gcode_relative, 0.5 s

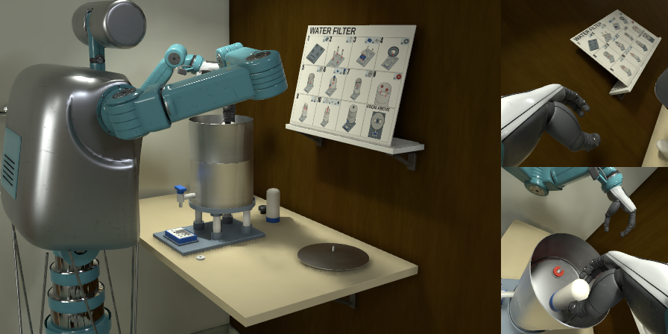R 460 -19 347, 0 0 -100, 56 83 0, 47, tips 15 16 124, 24 77 126, 6 78 126. L 600 182 413, 43 -25 -87, -75 43 -50, 46, tips 15 -16 124, 24 -77 125, 6 -78 126. Base. Camera -395 -1467 618, 53 82 -23, 84 -54 1

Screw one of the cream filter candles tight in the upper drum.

T1 G91 G1 X-0.4 Y-0.9 Z-0.9 A0.0 B0.0 C0.0 S33.8
T1 M100 (thumb) -0.1 6.3 0.0
T1 M100 (index) 0.0 -6.3 0.0
T1 M100 (middle) 0.0 -6.3 0.0
T2 G91 G1 X0.0 Y0.0 Z0.0 A0.0 B0.0 C0.0 S46.0
